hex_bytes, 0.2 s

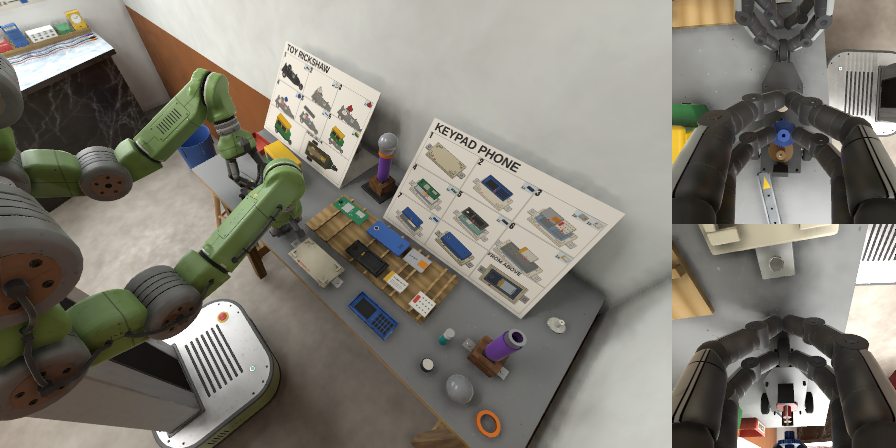R -160 696 506, -19 95 25, -79 0 -61, 0, tips 18 -7 146, 18 6 146, -18 11 146, -18 -13 147. L -232 620 595, 27 90 -33, -79 1 -62, 0, tips 18 7 146, 18 -6 146, -18 -14 147, -18 15 147. Base. Camera 721, -1 81 59, 100 1 0

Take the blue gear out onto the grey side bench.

800800800800800800FFF80080080080080080080080080080080080066985572E7F27FA809FFF800800800800800800800800800800800800800800800
